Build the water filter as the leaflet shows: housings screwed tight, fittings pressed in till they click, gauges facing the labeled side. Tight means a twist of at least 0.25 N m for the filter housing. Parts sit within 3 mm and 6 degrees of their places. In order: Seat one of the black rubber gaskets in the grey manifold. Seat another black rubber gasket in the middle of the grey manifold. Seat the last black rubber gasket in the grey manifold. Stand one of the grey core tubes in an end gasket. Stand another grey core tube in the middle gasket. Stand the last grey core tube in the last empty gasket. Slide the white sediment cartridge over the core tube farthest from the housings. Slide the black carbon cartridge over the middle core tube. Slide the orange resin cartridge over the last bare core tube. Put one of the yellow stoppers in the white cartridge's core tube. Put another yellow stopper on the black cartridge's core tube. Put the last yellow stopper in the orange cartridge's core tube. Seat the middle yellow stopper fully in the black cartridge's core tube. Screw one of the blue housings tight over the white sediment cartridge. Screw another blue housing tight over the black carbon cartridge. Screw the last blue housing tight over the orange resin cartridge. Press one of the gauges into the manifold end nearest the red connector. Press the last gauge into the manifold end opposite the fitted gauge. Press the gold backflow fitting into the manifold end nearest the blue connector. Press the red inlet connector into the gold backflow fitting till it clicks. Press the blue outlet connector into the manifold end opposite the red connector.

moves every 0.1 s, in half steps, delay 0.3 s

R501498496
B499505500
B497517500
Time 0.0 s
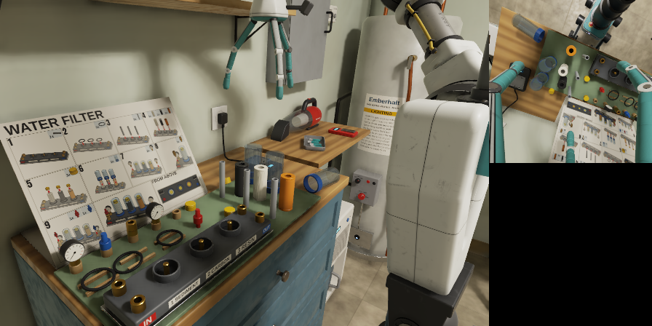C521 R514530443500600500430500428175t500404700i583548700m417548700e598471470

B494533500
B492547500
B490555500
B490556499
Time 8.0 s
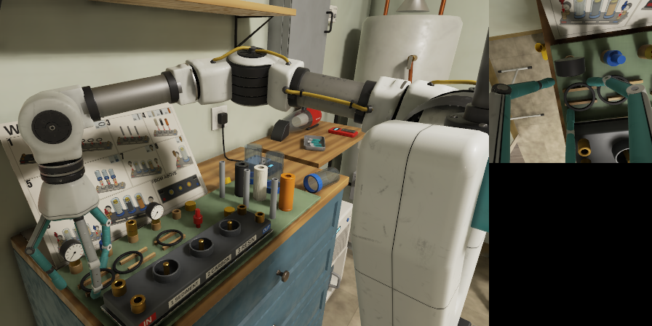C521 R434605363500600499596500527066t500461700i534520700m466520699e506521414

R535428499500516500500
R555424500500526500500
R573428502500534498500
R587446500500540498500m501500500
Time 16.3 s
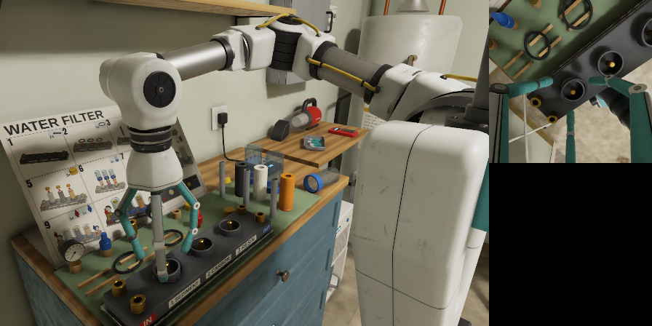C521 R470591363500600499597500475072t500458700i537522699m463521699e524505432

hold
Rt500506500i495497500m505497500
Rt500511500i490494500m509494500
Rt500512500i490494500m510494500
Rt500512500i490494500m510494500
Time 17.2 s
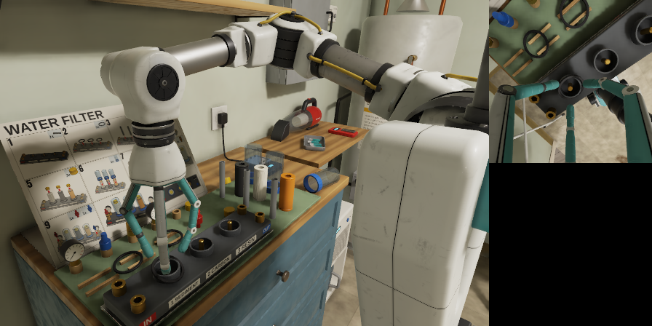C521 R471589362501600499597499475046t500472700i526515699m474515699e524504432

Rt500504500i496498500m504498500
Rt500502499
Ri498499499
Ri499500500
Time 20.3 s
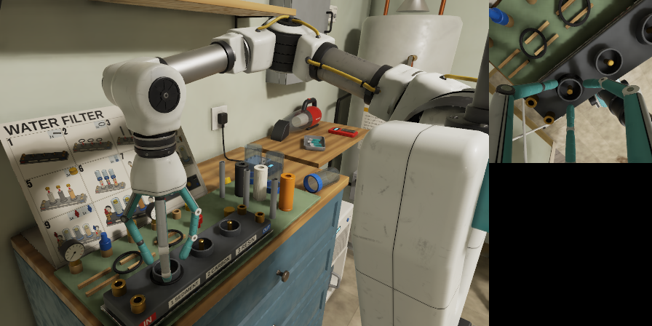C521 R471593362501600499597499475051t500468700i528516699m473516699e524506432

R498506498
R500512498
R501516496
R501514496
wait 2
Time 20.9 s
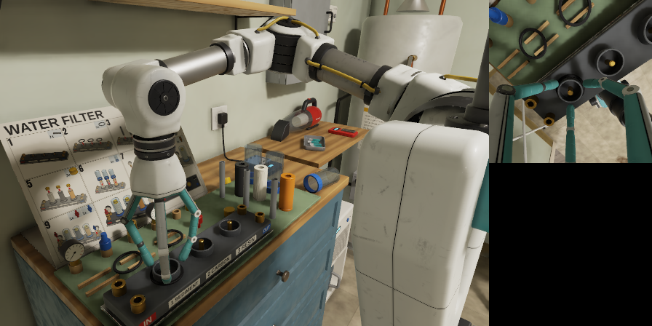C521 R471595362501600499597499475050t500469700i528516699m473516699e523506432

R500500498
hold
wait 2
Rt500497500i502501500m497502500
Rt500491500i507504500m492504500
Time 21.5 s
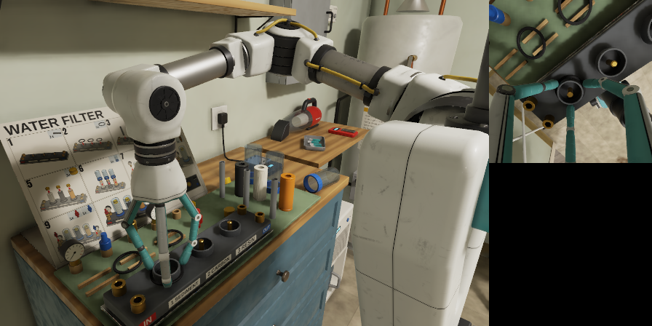C521 R471596362501600499597499475050t500469700i528516699m473516699e523507433

R501496496t500488500i510506500m490506500
R498490498
R492478500500494500500
R481466504500486500500
R461462515500468500500
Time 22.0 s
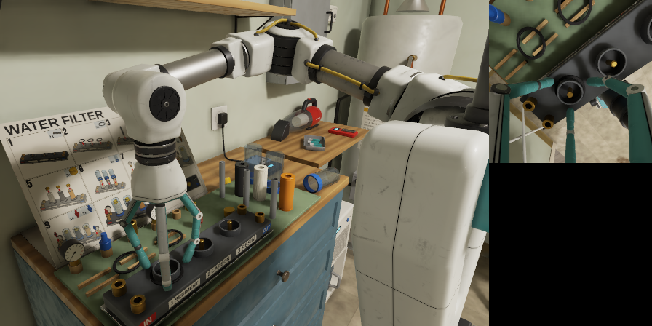C521 R471596362501600499597499475070t500458700i536520699m464520699e523507433

R441468523500450500500
R416484535500432500500
R401502540500420500500
R396520543502416502500
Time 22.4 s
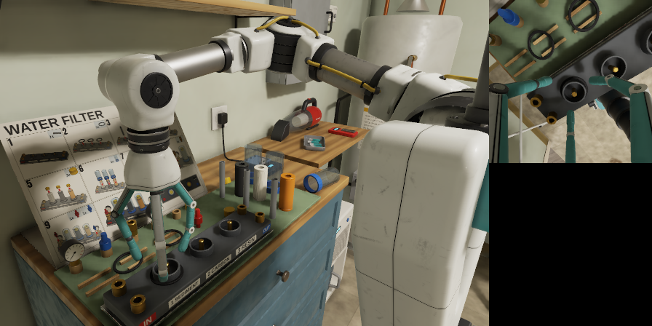C521 R468591364500600499599499485074t500456700i538522699m463522699e523506432

R403534540502420502500
R425540532502436502500
R447538522502454502500
R469526512
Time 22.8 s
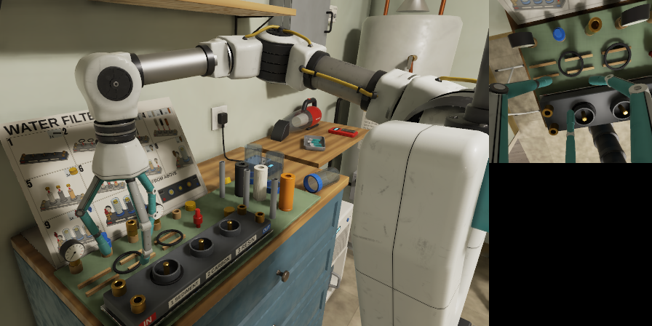C521 R452592370501600499596499527074t500456700i538522699m462522699e519511430

hold
R496504499500496502500
hold
hold
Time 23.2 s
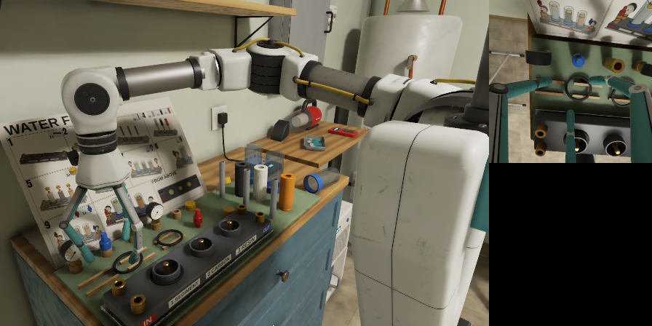C521 R444598375501600500587500550074t500456700i538522699m462522699e515517427

hold
R501514496
R501530496e494512497
R501542496
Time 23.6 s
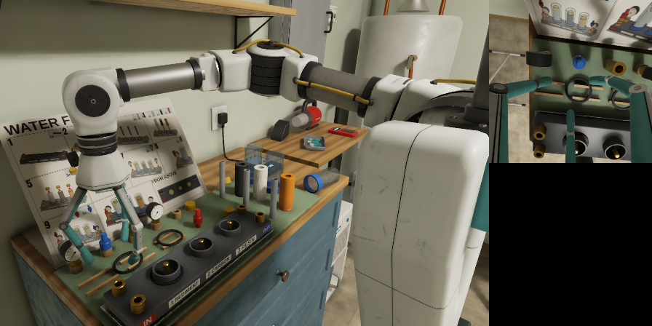C521 R443598375500600499586500551074t500456700i538522699m462522699e515518427

R501542496
R501530496
hold
hold
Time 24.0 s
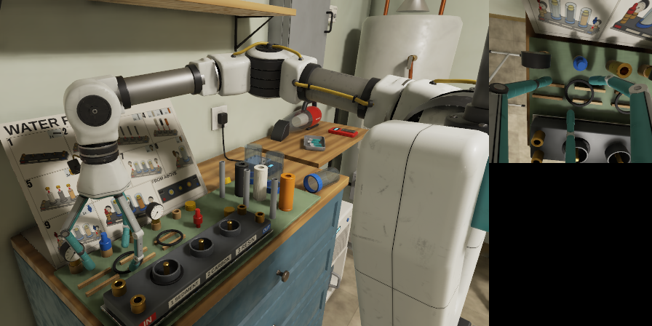C521 R443603375500600500586500551074t500456700i538522699m462522699e515519427

hold
R500498498
R500496498
hold
hold
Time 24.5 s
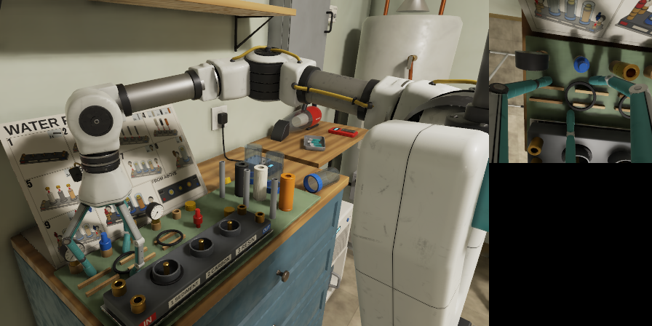C521 R443606375500600500586500551075t500456700i538522699m462522699e515521427

hold
Rt500503500i498499500m502499500
Rt500502500
hold
Rt500503500i497498500m503498500
Rt500502500i498499500m501499500
Rt500502500m501499500
Rt500502500i498499500m502499500
Rt500501500i499499500m501500500
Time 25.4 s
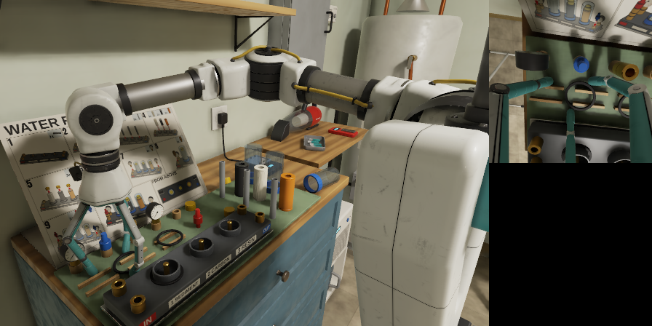C521 R444605375500600499586500551070t500459700i536521699m465521699e515521427

R501496496
R503476496
R511454498i499500500
R529434499499502504500
R553426502497504506500
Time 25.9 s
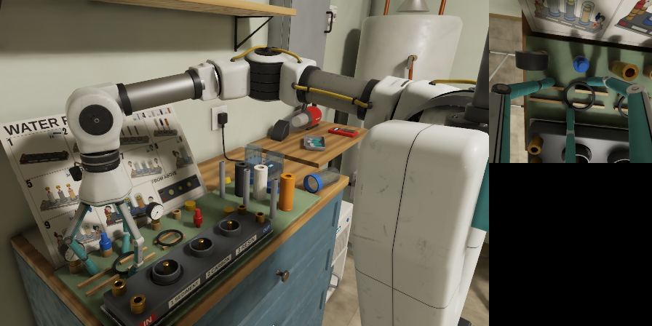C521 R444605375500600499586500551066t500461700i534519699m466520699e515521427

R578432507494506509500
R596442508492506509500
R608458508490506510500
R615470508490508510500
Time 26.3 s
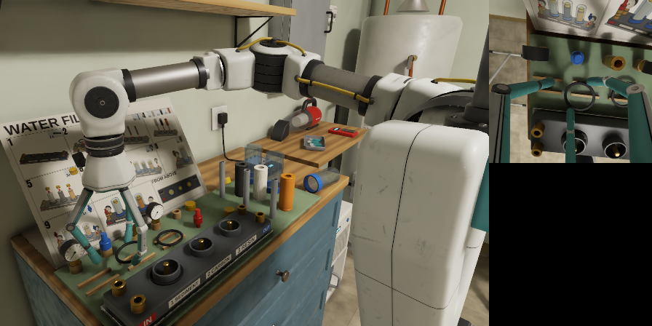C521 R447597375498600499587502550066t500461700i534519700m466520699e518516430

R615482508490508510500
R609494507490508510500
R589510505493506507500
R565522502495504505500
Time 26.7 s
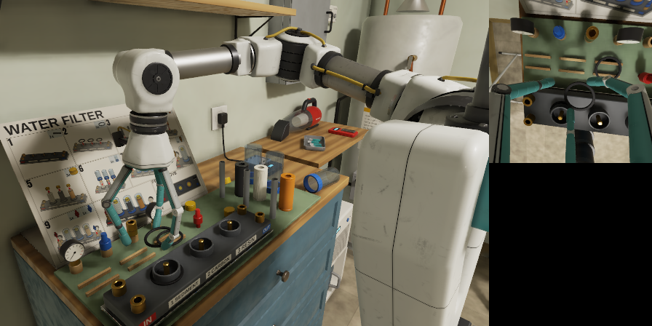C521 R462589376492600495588510547066t500461700i534519700m466520699e532511442

R539522499
hold
hold
hold
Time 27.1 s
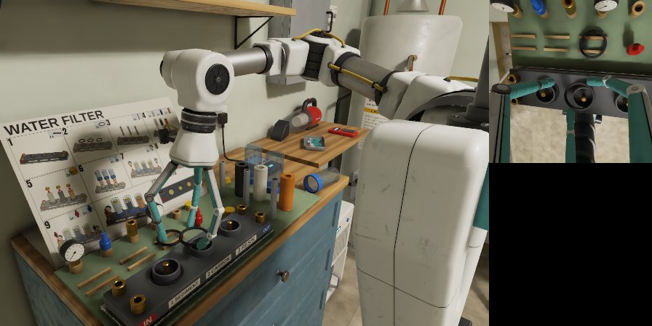C521 R478590377486599491589517543066t500461700i534519700m466520699e545512451

Ri498500500
hold
R500500498e505496505
R498504498
R498506500i499500500
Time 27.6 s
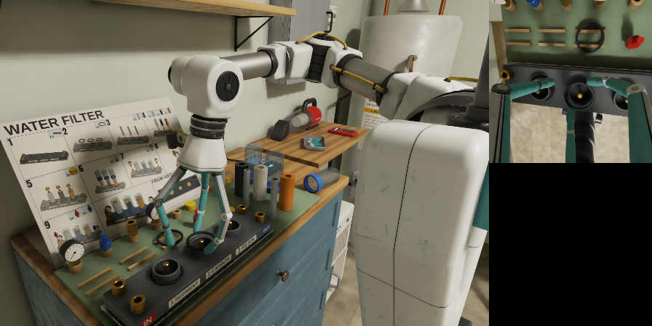C521 R480592377486598490589517542065t500461700i534520700m466520699e547513452

R498508498m501499500
R500508498
R500506498
R500506498
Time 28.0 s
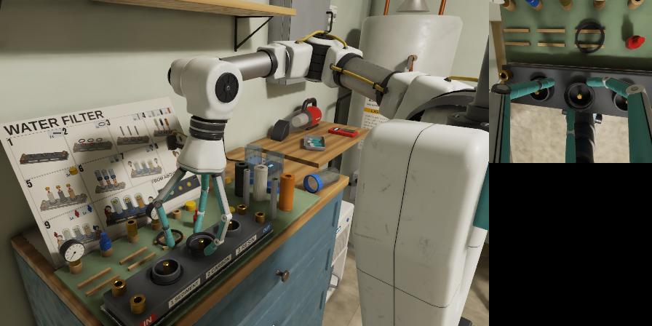C521 R480593377486599490589517542065t500461700i534520700m466520699e547513452

R500506498
R500508498
R501508496
R499506496m502500500
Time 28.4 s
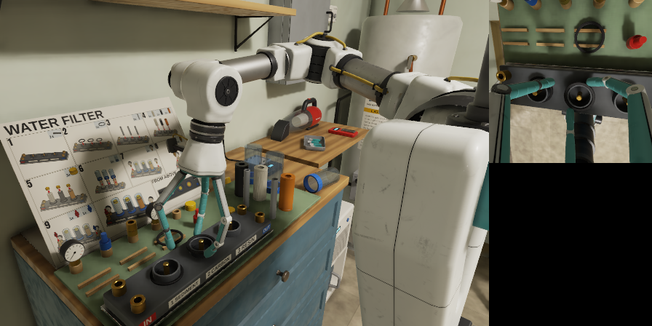C521 R480594378486599490589517542065t500461700i534520700m466519699e546514452

hold
hold
Ri499500500
R500498498
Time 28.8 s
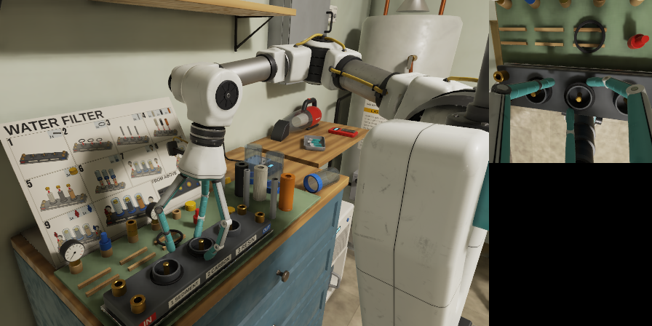C521 R480595377486598490589517542065t500461700i534520700m466519699e546514452

hold
Rt500497500i502501500m499501501
Rt500493500i506503500m495504501
R501496496i506503500m495504500
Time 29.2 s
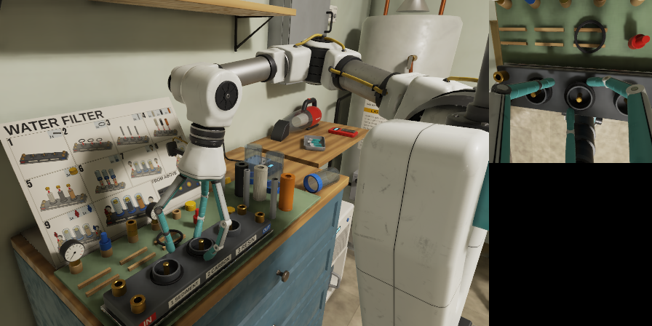C521 R480595377486598490589517542065t500461700i534520700m466519699e546514452

R501494496i504502500m496502499
R500490498500498500500
R496476501502492500500
R488460508504480499500
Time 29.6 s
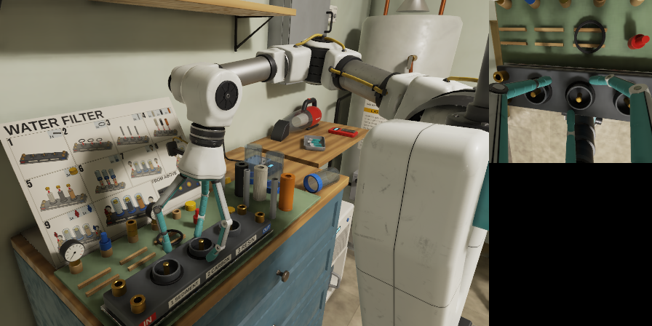C521 R480595378486598490589517542077t500455700i539523700m462523700e546514452

R474452517511454498500
R462458529515428497500
R450478539517404495500
R443502544518392493500
